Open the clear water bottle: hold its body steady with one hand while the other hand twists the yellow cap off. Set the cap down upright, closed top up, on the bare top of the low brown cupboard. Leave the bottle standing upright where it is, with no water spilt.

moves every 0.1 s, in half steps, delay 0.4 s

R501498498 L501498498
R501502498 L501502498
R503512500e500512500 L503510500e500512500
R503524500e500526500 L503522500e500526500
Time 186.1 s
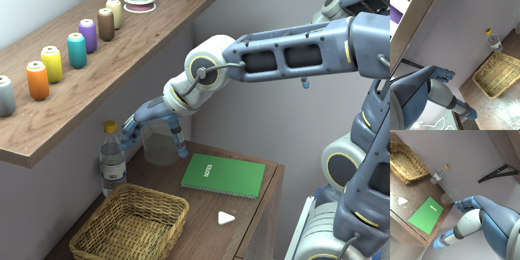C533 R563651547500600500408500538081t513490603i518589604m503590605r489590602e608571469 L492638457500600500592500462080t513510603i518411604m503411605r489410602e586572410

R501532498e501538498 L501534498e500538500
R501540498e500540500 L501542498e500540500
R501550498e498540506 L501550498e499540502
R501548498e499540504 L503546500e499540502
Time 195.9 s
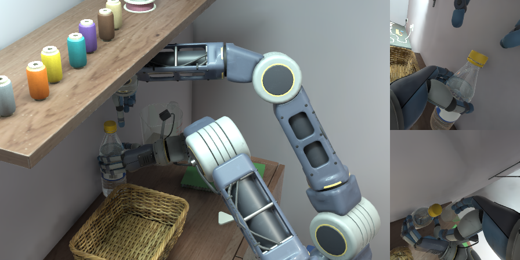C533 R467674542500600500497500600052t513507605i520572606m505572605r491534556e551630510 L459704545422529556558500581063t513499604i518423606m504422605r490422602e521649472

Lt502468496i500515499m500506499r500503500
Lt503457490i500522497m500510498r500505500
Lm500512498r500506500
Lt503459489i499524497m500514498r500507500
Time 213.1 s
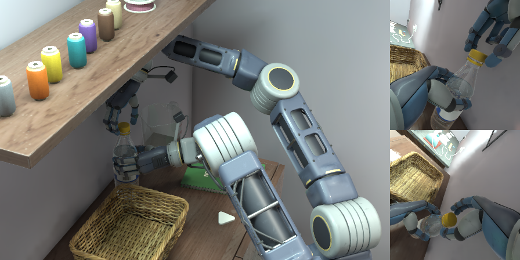C533 R467681542501600500427501432044t513511604i520568605m505567605r492534555e558659550 L467704543422528556558499581053t513493604i518428605m504427605r490427602e524647472

R501498498500596500500
R500498497500596500500e482426385
R501496496502594501500
R501496498502596501500 L501502498
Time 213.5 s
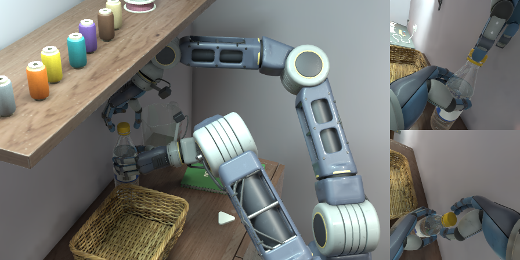C533 R467681543501600500400501495044t513511604i520568605m505567605r492534555e573642542 L467704543422528556558499581053t513493604i518428605m504427605r490427602e524647472

R501494498500596500500e447494447
R501496498500592500500
R501498498502580501500
R501500496502566501500
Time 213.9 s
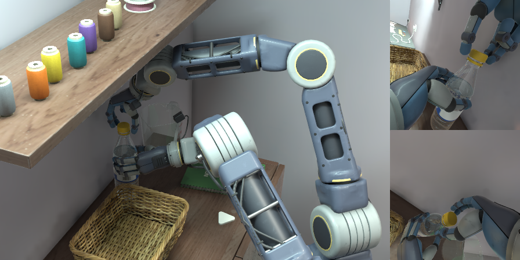C533 R467682543501600500422501562044t513511604i520568605m505567605r492534555e570626518 L467704543422528556558499581053t513493604i518428605m504427605r490427602e524647472

R500500497500552500500
R500498497501536498500
R501498498501518498500
R501500498500504500500
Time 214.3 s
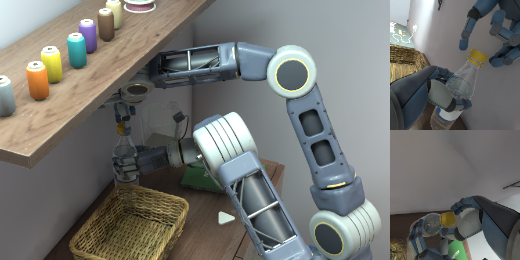C533 R467681543500600500475500597044t513511604i520568605m505567605r492534555e559626509 L467704543422529556558499581053t513493604i518428605m504427605r490427602e524647472

hold
hold
Rt500505500i500495500m500496500
hold
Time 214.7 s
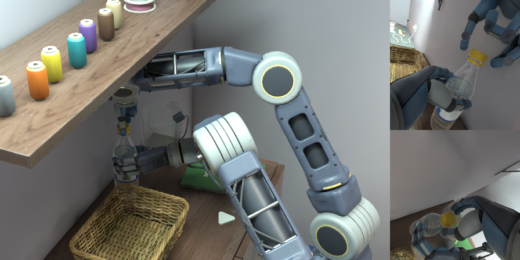C533 R467681543500600500497500600044t513511604i520568605m505567605r492534555e551629508 L467704543422529556558499581053t513493604i518428605m504427605r490427602e524647472

Rt500505500m500496500
Rt500504500i500496500m500496500
Rt500504500i500496500m500496500
Rt500504500i500496500m500496500
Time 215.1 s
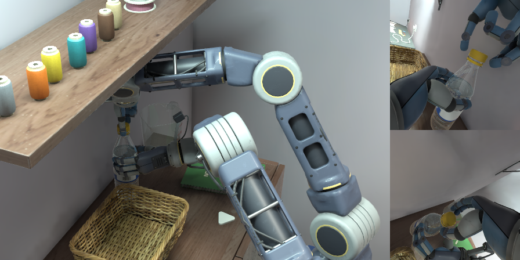C533 R467681542500600500497500600040t513513604i520565605m505565605r492534555e551629508 L467704543422529556558499581053t513493604i518428605m504427605r490427602e524647472

Rt500504500i500496500m500496500
Rt500501500i500499500m500496500
Rt500499500i499501500m500496500
Rt500506499i499498500m500498500
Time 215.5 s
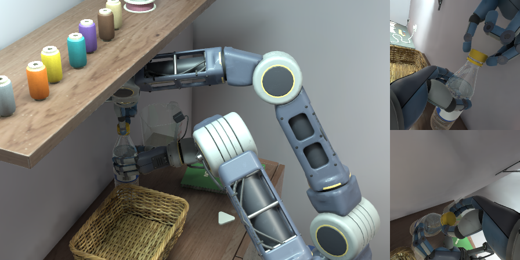C533 R467681542500600500497500600030t513518604i520560605m505560605r492534555e551629508 L467704543422529556558499581053t513493604i518428605m504427605r490427602e524647472

Rt501515497i499494499m500496498r500500498
Rt501512497i500495499m500497498
Rt501512497i499495499m500496498r500500497
Rt501513496i499493498m500494498
Rt501514496i499492498r500500498
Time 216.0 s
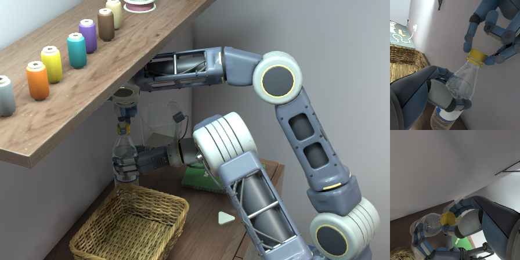C533 R467681543500600500497500600027t513519604i520559605m505558605r492534555e551629508 L467704543422529556558499581053t513493604i518428605m504427605r490427602e524646472

Ri499491498m500493498r500500498
Rr500500498
Rt502515496r500500498
R503498500500494500500
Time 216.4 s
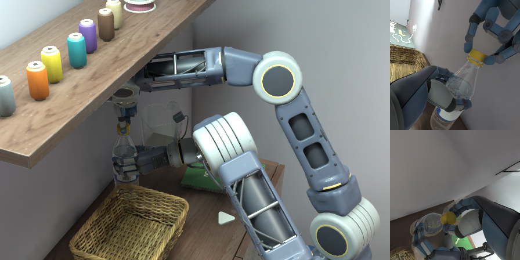C533 R467681542500600500497500600025t512521604i520559605m505558605r492534552e551629508 L467704543422529556558499581053t513493604i518428605m504427605r490427602e524647472

R503496500500480500500r500501498e518494509
R501496498500464500500
R501496498500446500500
R501496498500432500500r500501499
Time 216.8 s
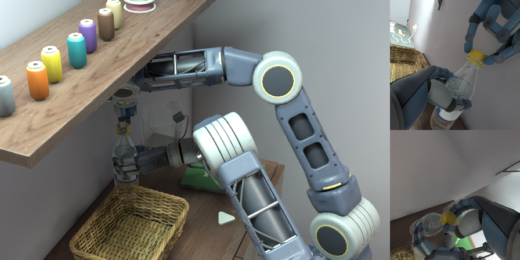C533 R467681542500600500497500600024t512521604i520559605m505557605r492534550e551629508 L467704543422529556558499581053t513493604i518428605m504427605r490427602e524647472

R501498498500424500500
R502496497499420502500e551494529
R502496497499418502500
R501498498500418500500
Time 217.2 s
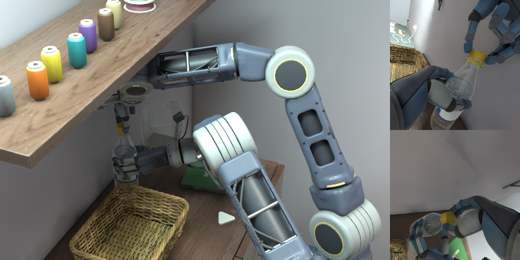C533 R467681543500600500464500593024t513521604i520559605m505557605r492535548e558626509 L467704543422529556558499582053t513493604i518428605m504427605r490427602e524647472

R501498498500418500500e530536586
R503498500500418500500
R503498500500418500500
R502496497500418500500 Lt500460489i500523497r501506499
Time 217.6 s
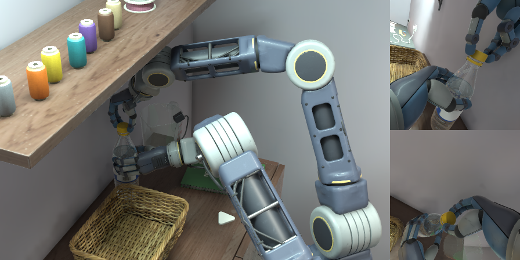C533 R467681542500600500422500562024t513521604i520559605m505557605r492536548e569625515 L467704542422529556558499582053t513493604i517428605m504427605r489427602e524646472

R502496497500418500500e474588583
R501496498500418500500
R501494498500418500500t501517496i499490498m500493498
R502492497500422500500t501519495i499489498m500492497
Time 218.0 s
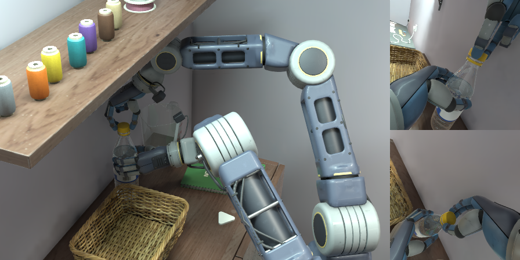C533 R467681543500600500400500505024t513521604i520559605m505557605r492536548e574635535 L467704542422529556558499582053t513493604i517428605m504427605r489427602e524646472

R502494497500432500500t502521494i499488497m500490496
R502494497501444498500
R502494497501456498500
R502494497500468500500r500501499
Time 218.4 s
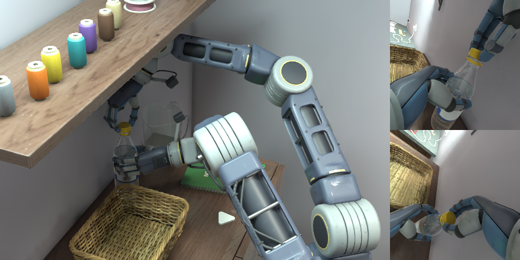C533 R467681543500600500420500440024t513521604i520559605m505557605r492536548e566653549 L467704543422529556558499582053t513493604i518428605m504427605r490427602e524647471

hold
hold
R501490498 L500502500
R501482498501504498500
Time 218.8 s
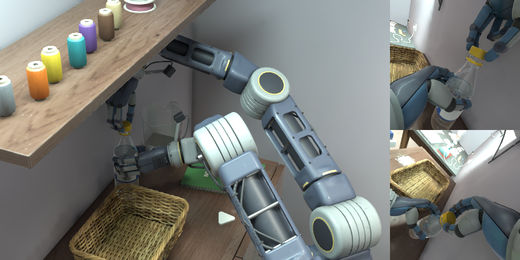C533 R467680543500600500447500415024t512522604i520559605m505557605r492536548e552661548 L467704543422528556558499582053t513493604i518428605m504427605r490427602e524646472

R502474497501508498500
R504470498500512500500t502514496i498491498m500494498
R506476499502516501500
R509488502502520501500e527492513
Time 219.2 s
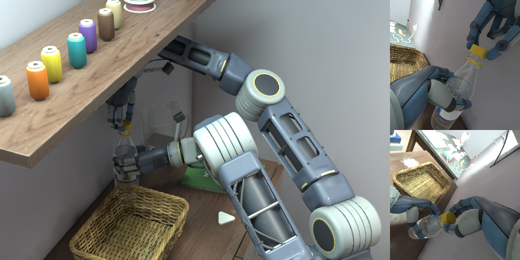C533 R467679543500600499453499412024t512522604i521559605m505557605r492537547e549661546 L467704543422528556558499582053t513493604i518428605m504427605r490427602e524647472

R509494502500522500500 L500496497
R506496502500522500500 L498490499
R507496500500522500500 L493486500
R509496502500522500500 L489484501
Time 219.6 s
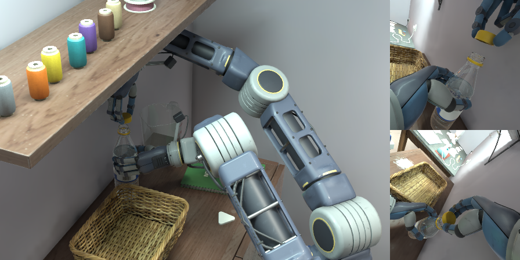C533 R468674543500600500444500417024t513521604i520559605m505557605r492537547e551658545 L467704543422528556558499581053t513493604i518428605m504427605r490427602e524647472

R507494500500522500500 L483486502t505460489r500507500
R507496500500520500500 L478490503
R507496500500520500500 L478496503
R508496499500520500500 L482500504
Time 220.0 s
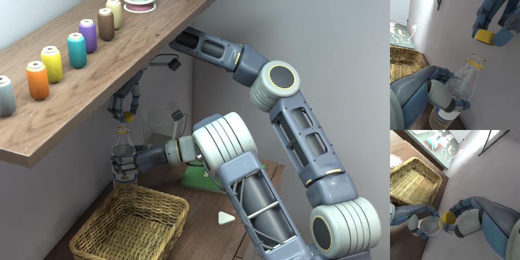C533 R469673543500600500431500428024t513521604i520559606m505557605r492537547e558656547 L466702543422529556558499582053t510493604i518428605m504427605r490426602e524646471

R508496499500516500500 L488504503t506460489
R506496499500514500500 L494506501
R503498500500510503500 L498506499
R503498500502506501500 L501504498
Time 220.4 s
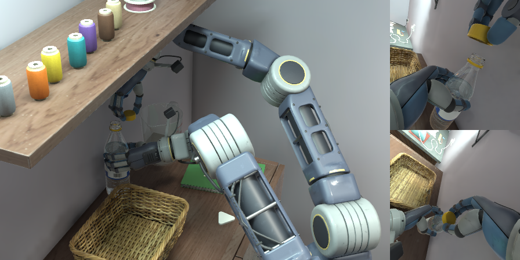C533 R470673544500600500420500440024t513521604i520559606m505557605r492537547e564652548 L461702544422529556558499582053t510493604i518428605m504427605r490426602e522647471

R504498498500504500500 L501502498
R502498497
hold
hold
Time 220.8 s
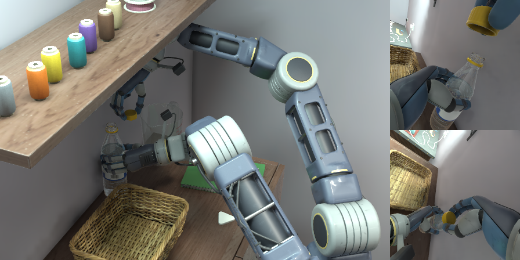C533 R471673544500600500415500447024t513521604i520559606m505557605r492537547e568650547 L459703545422529556558499582053t512493604i518428605m504427605r490427602e521649472

L501496498
hold
Lt505460489
hold
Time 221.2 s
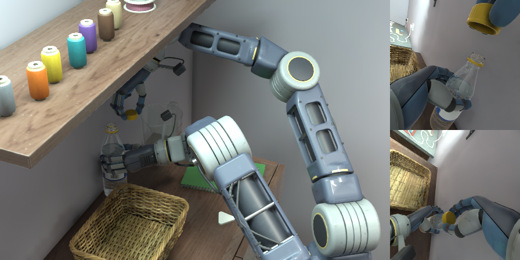C533 R471673544500600500414500449024t513521604i520559606m505557605r492537547e569649547 L459704545422529556558499581053t513493604i518428605m504427605r490427602e521649472

hold
hold
hold
hold
L501496498500500500500
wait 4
L501498498t503476497i499513499m500507499r500504500
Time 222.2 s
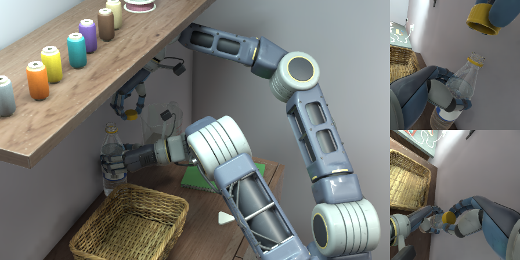C533 R471673544500600500414500449024t513521604i520559606m505557605r492537547e569649547 L459704544422529556558500581053t513493604i518428605m504427605r490427602e521649472

Lt500498500i500501500m500501500r500501500
Lt500502500i500498500m500498500r500498500
Rt500514496i499491497m501495498 Lt500503499i500496500m500496500r500496500
Lt500509499i500491500m500491500r500491500
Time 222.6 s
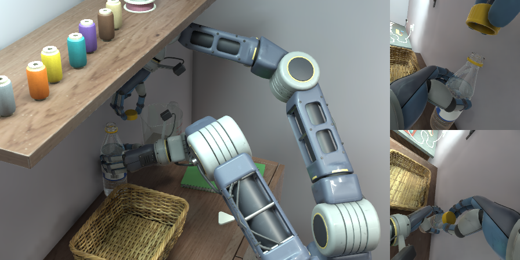C533 R471673544500600500414500449024t513521604i520559606m505557605r492537547e569649547 L459704544422529556558500581053t513493604i518428605m504427605r490427602e521649472

Lt501518497i500484498m500483500r500485500
Lt500515498i500488499m500487500r500488500
Lt500507499m500494500
Lt500499501
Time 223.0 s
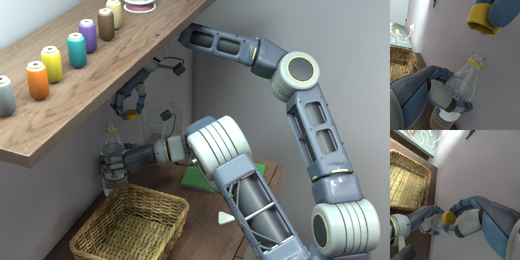C533 R471673544500600500414500449024t513521604i520559605m505557605r492537547e569649547 L459703545422529556558500581061t513498604i518424605m504424605r490424602e521649472

hold
Rt503514496
hold
hold
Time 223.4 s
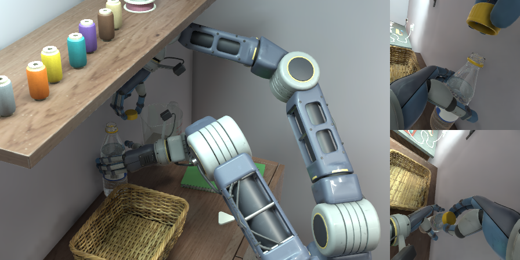C533 R471673544500600500414500449024t512521604i520558605m506557605r492537547e569649547 L459704545422529556558499581080t513514602i518410604m504410605r490410602e521649472

hold
hold
hold
hold
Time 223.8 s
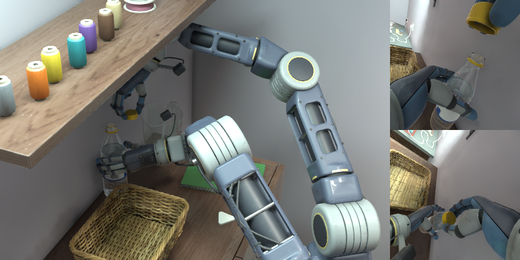C533 R471673544500600500414500449024t513521604i520558605m506557605r492537547e569649547 L459704544422529556558499581080t513511603i518411604m504410606r490410602e521649472

hold
L506496495
L516496489
R507504498500502500500 L527492481
R516516499500506500500 L543486470
R530530500500510500500 L550478455500502500500
R544546501500516500500 L547472435500508500500
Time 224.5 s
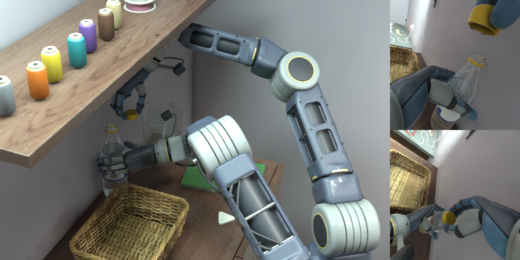C533 R471673544500600500414500449024t513521604i520559605m506557605r492537547e569649547 L460703544422529556558499581080t513511603i518411604m504410606r490410602e521649472

R552562502500520500500 L534470420498516499500
R556574503500522500500 L514472410497524498500
R550582503500520500500e565500504 L501476410495526496500
R534590501500514500500e540510510 L496478419495524496500
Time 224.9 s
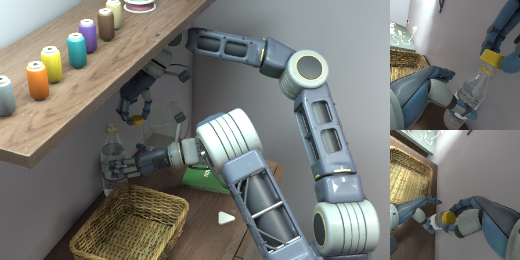C533 R476678544500600500411500454024t513521604i520559605m506557605r492537547e574649548 L469700536423529557559499580080t513511603i518411604m504411606r490410602e525642468

R518596499e516518515 L497482435495520496500
R508598499e501524518 L499486449497514498500
R503594500e493526520 L500490464498510499500
R501586498e488524519 L501494483
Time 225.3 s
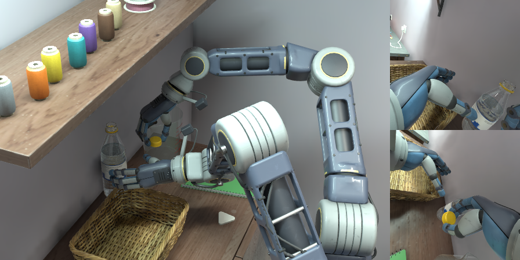C533 R487695545500600500405500468024t513521604i520559605m506557605r492537547e590647549 L472695518435532569573500569080t513511603i518411604m504411606r490410602e533627449

R501574498e488522516
R501560498e489520511
R501546498e491516508
R501530498e492510507
